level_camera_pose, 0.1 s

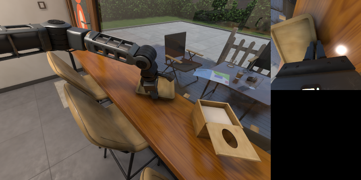R 111 397 466, 31 94 17, -20 24 -95, 12. Camera 1398, 2 62 78, 100 -4 0
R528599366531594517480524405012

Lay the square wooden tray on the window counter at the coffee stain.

R528596367531594517480524405000
